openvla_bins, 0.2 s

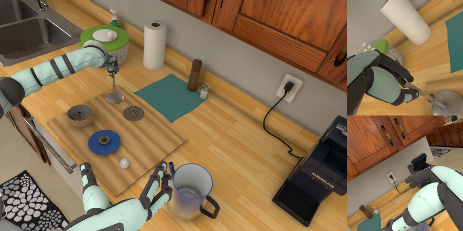R -63 71 330, -10 -47 88, 99 5 14, 81, tips 13 -10 103, 18 89 104, 3 90 105. L -253 -177 1062, -5 60 79, -19 78 -60, 12, tips 13 -27 105, 18 -52 106, 4 -52 106. Base. Camera 813, 11 -70 -71

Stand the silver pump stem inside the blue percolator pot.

128 128 128 128 128 128 255 128 128 128 128 128 128 128 128 128 128 129 129 128 128 128 10 128 125 128 128 132 128 128 132 128 128 128 128
